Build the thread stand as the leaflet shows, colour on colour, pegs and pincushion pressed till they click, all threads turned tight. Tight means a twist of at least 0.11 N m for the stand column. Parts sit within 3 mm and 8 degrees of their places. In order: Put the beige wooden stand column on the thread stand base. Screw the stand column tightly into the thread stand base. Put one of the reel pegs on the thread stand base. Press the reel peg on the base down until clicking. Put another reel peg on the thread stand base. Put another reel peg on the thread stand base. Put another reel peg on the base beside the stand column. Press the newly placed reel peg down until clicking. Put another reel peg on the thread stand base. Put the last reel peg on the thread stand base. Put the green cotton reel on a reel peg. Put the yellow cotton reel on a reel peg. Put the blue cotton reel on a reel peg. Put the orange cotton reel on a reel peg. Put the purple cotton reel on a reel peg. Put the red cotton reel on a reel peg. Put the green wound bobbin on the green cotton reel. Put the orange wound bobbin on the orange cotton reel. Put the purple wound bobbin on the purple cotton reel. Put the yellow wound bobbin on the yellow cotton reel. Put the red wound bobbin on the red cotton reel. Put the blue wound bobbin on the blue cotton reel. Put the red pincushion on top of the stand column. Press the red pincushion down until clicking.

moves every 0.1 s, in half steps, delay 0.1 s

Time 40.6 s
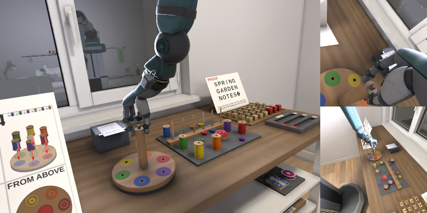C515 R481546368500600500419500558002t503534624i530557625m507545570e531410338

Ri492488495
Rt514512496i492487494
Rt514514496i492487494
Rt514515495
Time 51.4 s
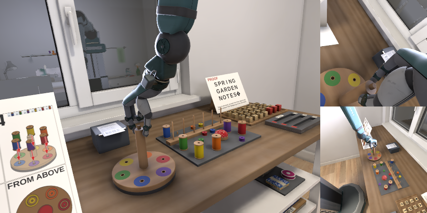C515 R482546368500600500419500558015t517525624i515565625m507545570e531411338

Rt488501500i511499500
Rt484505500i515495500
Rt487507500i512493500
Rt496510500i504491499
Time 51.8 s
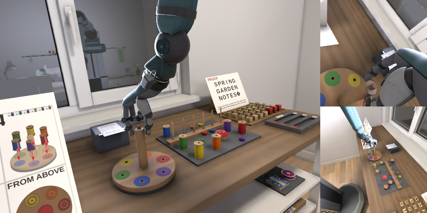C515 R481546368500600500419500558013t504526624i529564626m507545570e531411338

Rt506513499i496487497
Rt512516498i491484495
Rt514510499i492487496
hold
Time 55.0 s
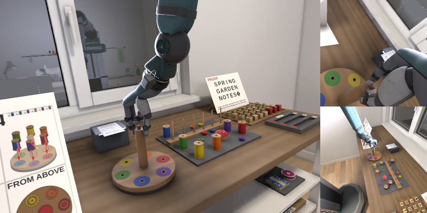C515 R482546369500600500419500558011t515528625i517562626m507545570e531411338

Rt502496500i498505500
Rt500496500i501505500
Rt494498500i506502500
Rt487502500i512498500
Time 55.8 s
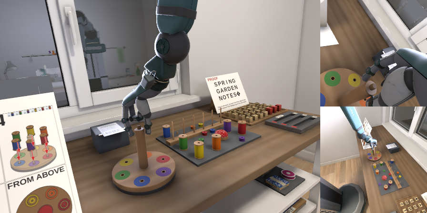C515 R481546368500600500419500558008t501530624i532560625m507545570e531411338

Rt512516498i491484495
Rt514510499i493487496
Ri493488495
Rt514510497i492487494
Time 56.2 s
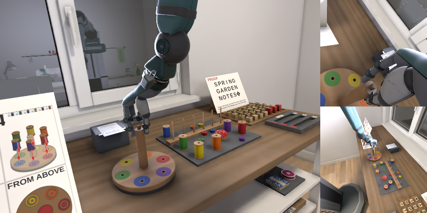C515 R481546369500600500419500558003t504533625i530557626m507545570e531411338

Rt514512496
Ri492487493
Rt514515495
Ri494486494
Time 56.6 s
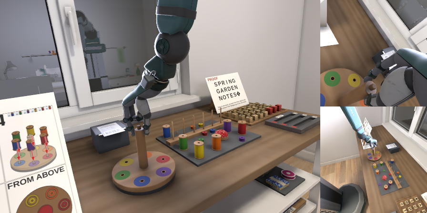C515 R481546369500600500419500558008t507530625i524560625m507545570e531411338

Rt514517494i496484494
hold
Rt509499500i495502500
Rt509496500i496505500
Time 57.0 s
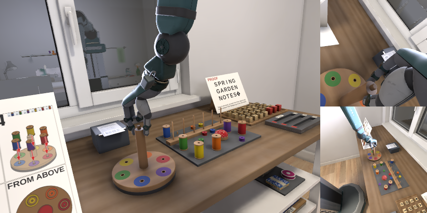C515 R481546368500600500418500558010t510528624i518562625m507545570e531411338

Rt507496500i498505500
Rt499498500i503503500
Rt490500500i510500500
Rt485504500i515496500
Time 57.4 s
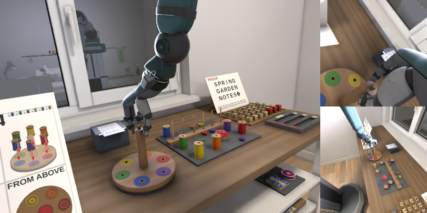C515 R481546368500600500419500558017t515524624i517567625m507545570e531411338

Rt485507500i513493500
Rt494509500i506492499
Rt504513499i497488497
Rt511516498i491484495
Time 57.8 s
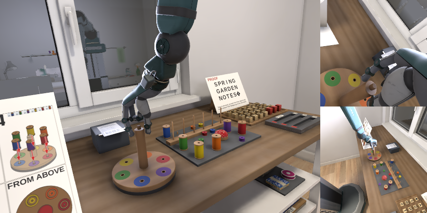C515 R481546369500600500419500558005t501531625i532559625m507545570e531411338

Rt514510499
hold
Rt514510498i493488495
Rt514511497i492487494
Rt515512496i492487494
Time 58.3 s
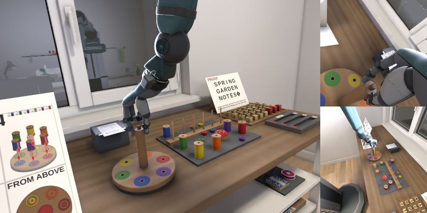C515 R481546368500600500419500558003t503533624i528558625m507545570e531411338

Rt516513496i493487494
Rt517514496i494487494
Rt518515495i495486494
hold
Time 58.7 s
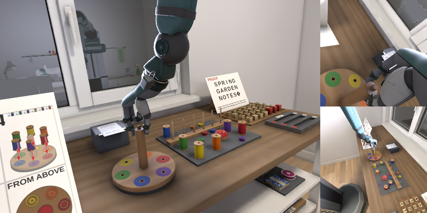C515 R481546368500600500418500558007t504531623i520560625m507545570e531411337

Rt513515496i499485495
Rt512509498i500491497
Rt512498500i499502499
R502498498500500500500t512492501i499506500
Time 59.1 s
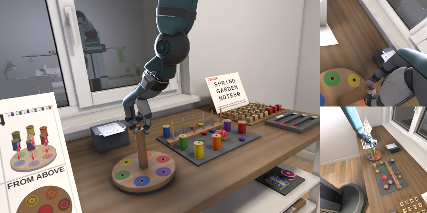C515 R481546369500600500419500558008t506530623i516561625m507545570e531411338

hold
Rt504497500
Rt500499500i501502500
Rt498500500i501501500
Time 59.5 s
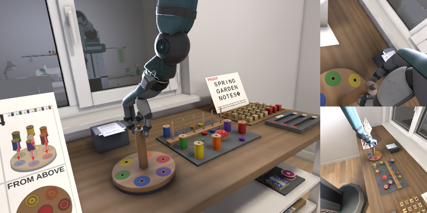C515 R481546368500600500418500558017t518523624i515566625m507545570e531411338

Rt499500500i499500500
Rt499501500i499501500m500500502
Rt498502500i499502500
Rt498501500i500499500m500499504
Rt499504500i500496500
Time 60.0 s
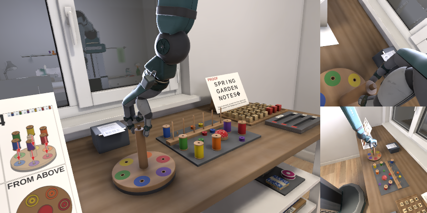C515 R481546368500600500418500558017t516524624i515569625m507544572e531411338

Rt500504500
Rt500504500i500496500
Rt500499500i500496500
Rt500501500i500499500
Rt501507499i501495499m500500499
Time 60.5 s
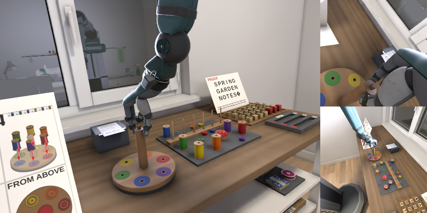C515 R481546369500600500419500558013t515525624i515564626m507543574e531411338

Rt501514497i502490497m500500497
Rt501517495i502486495
Ri502486495m500500497
Rt501516495i502485495m500500497
Rm500500497
Rm500500497
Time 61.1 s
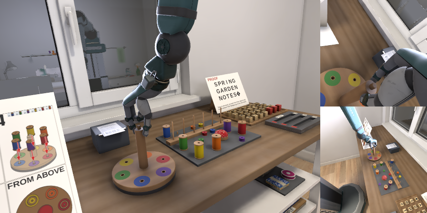C515 R482546368500600500419500558010t515528624i515563625m507544570e531411338

Rm500500497
hold
Rm500500497
hold
Rt502516496m500500497
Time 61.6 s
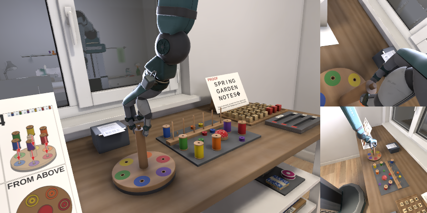C515 R482546368500600500419500558010t515528624i515563625m507544565e531411338

hold
hold
Rm500501499
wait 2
Rt501514496i502487496m500500501
Rt500500499i500500499m500499502
Rt500495500i501505500m500499503
Rt495496500i504504500m500500503
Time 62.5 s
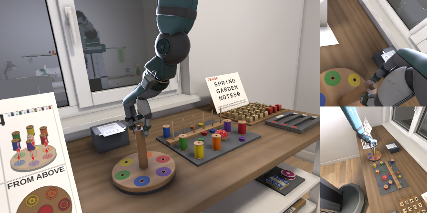C515 R481546368500600500418500558012t515527624i515563625m507544563e531411338

Rt490500500i510500500
Rt486505500i514495500m500500502
Rt488508500i512493500
Rt495509500i504492499m500500502
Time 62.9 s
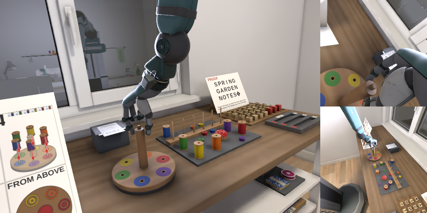C515 R481546369500600500418500558014t505525624i525565625m507544567e531411338

Rt505512499i496488497
Rt512515498i492485495
Rt514510499i492487496m500500501
hold
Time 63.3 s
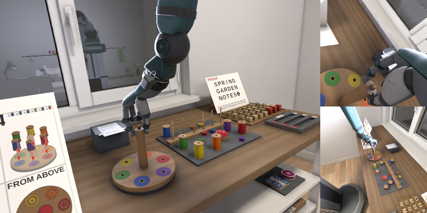C515 R481546369500600500418500558001t502535624i529557624m507544568e531411338

Rt513509498
Rt515510497i494487494
Ri494487494
Rt516511497i493487494
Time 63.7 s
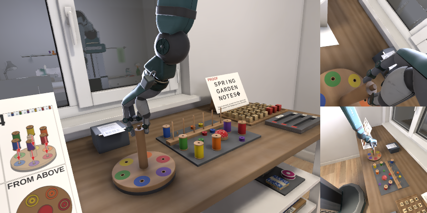C515 R481546368500600500418500558002t502534623i527558625m507544569e531411338

Rt517512497
Rt518513496i495487494
Ri497486494
Rt513512497m500500501
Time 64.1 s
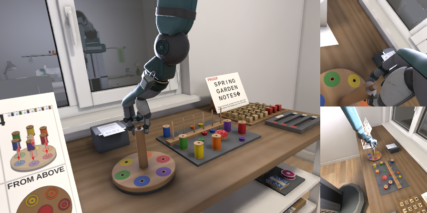C515 R481546369500600500418500558004t503533623i520560625m507544569e531411338

Rt512505499i500493497
Rt510495501i499503500
Rt510491502i499508501
Rt509493501
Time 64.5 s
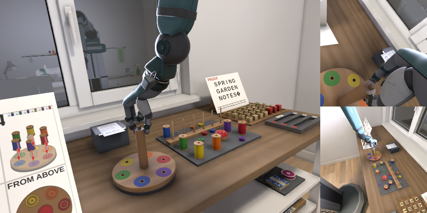C515 R481547369500600500418500558007t506530623i516561624m507544570e531411338

Ri500504500
hold
hold
hold
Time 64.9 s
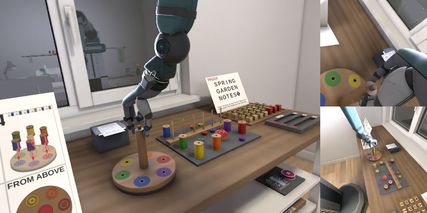C515 R481546368500600500418500558017t515523624i516567625m507544570e531411338

Rt500501500i499501500m499500502
hold
Ri499502500m500500502
R505500508504498500500m500500502
R513500521510496503500m500500502
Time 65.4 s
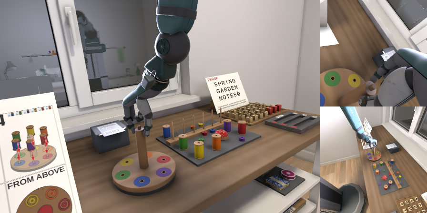C515 R481546369500600500418500558018t515524624i515569625m506544572e531411338

R526504542514496503500
R538510562518498501500m500500501
R547514577518500501500
R553516583518502501500
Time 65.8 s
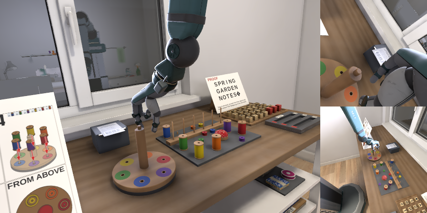C515 R487548379499599511417493556018t515524624i515570625m506544574e534412342

R555516588520504499500
R555518587518504499500
R553516585518504497500
R549514579518504497500
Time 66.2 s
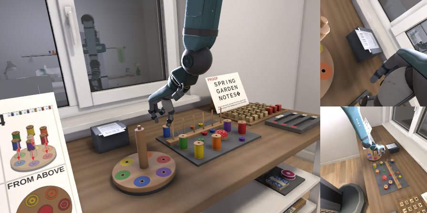C515 R498551397500597524419486557018t515524624i515570625m506544574e541418351

R540512563516502497500
R527510544512500497500
R515506525506500498500
R507502510
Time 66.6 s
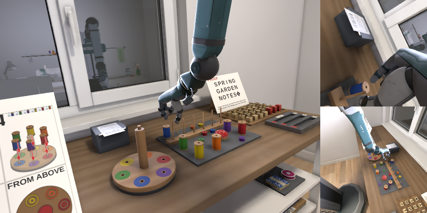C515 R505553409502594533419482556018t515524624i515570625m506544574e546424356

hold
R502500500
hold
hold
R498518500t500501500i500499500
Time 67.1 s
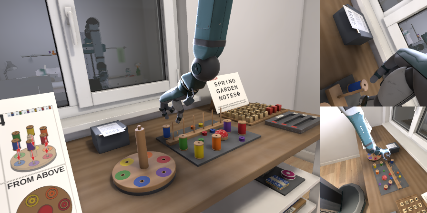C515 R506553410502594534419482556018t515524624i515570625m506544574e547424357

R498536498t500504500i500496500
R500544498
R500536500i500496500
R500522500t500503500i500496500
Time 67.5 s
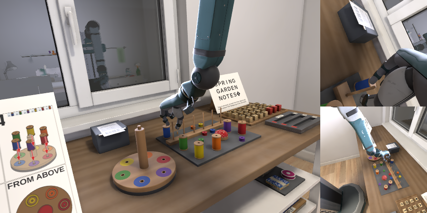C515 R505560410502594533419482556013t515528624i515567625m506544574e547430357

Ri500496500
Rt500501500i500499500
Rt500504499i501496499
Rt500503500i501496500
hold
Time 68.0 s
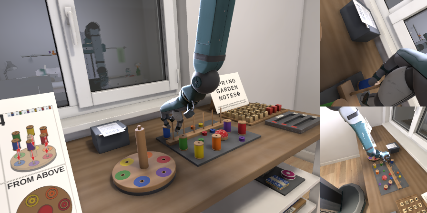C515 R505562410502594534419482556008t515530624i515563625m506544574e547433357

R500502500t500502501i500498501
Rt500503500i500496500
Rt500504500i500496500
Rt500504500
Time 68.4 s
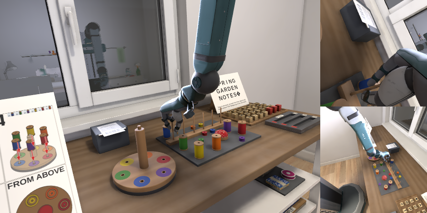C515 R505562410502594534419482556003t515533624i516559626m506544574e547433357

Rt500501500
Ri500499500m500500499
Rt500501500i500498500
Rm500500498
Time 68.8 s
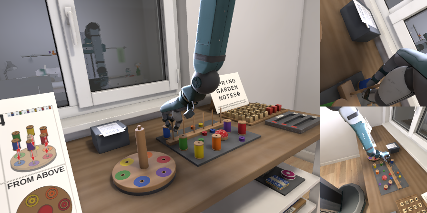C515 R505562410502594534419482556000t516536624i516556625m506544574e547433357

hold
Rt500502500
Ri501498499
hold
Ri500498500
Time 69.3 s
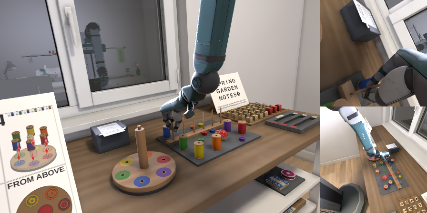C515 R505562410502594534419482556000t515537625i516555626m506544572e547433357

Ri500499500
hold
R500498500
R500496500
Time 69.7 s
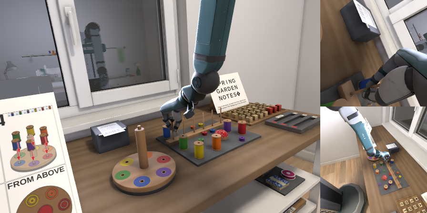C515 R505562410502594534419482556000t515537625i517555626m506544572e547433357

R502492500
R502482500
R502474500
R500468500
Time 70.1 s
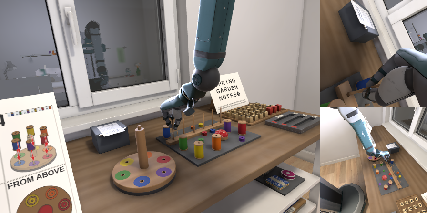C515 R506560410502594534419482556000t515537625i517555626m506544572e547431357

R496466498
R479476487500494498500
R456488471500488498500
R432498458500484496500
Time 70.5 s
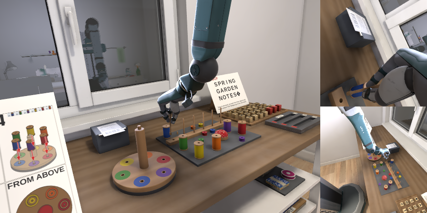C515 R503554408502594534417482554000t515537625i517555626m506544572e546425356

R417500449500480496500
R411502442500478496500
R408502438500478496500
R410504432500478498500
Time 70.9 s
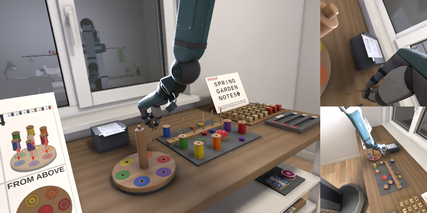C515 R486554397500594534410485541000t515537625i517555626m506544572e538426349

R414506429500478498500
R426506425500478496500
R442506426502480496500
R466506438500484498500
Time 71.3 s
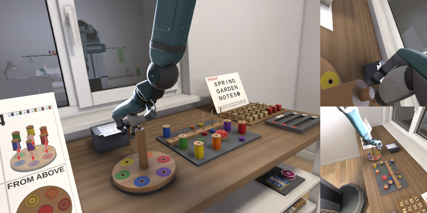C515 R469555383497594534404487526000t515537625i517555626m506544572e531428340

R487506455500490498500
R499504476
R501502490
hold
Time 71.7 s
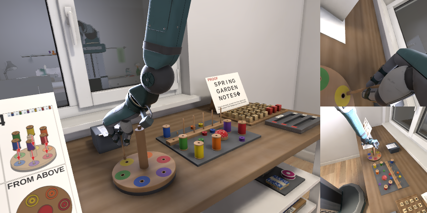C515 R467557375496594535403488520000t515537625i517555626m506544572e527428336

hold
hold
hold
R506502500
R510506499
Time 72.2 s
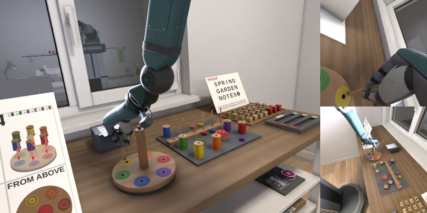C515 R467557375496594535403488520000t515537625i517555626m506544572e527429336

R508508498
R504508500
R500508502
R498508504
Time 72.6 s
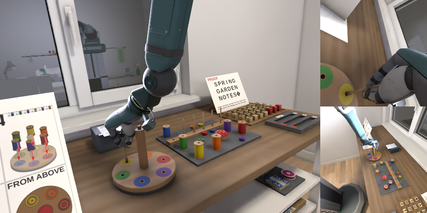C515 R468558375496594535403488520000t515537625i517555626m506544572e527429336

R498506504
hold
R500502504500502502500
R498502504
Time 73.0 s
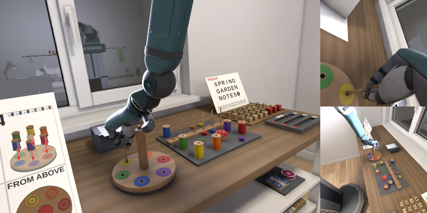C515 R467559375496594535403488520000t515537625i517555626m506544572e527431336

R498504502500500500500
R498506502
R500506500
hold
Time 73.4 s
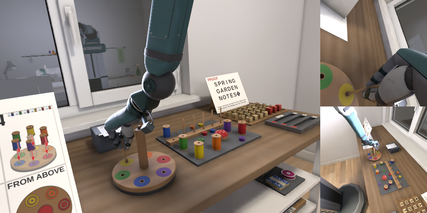C515 R467560376496594535403488521000t515537625i517555626m506544571e528432336

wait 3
Rt501500500i500499500
Rt500498500i500502500
Rt500495500i500505500
Rt500493500i499508500m500500501
Rt500495500m500500502
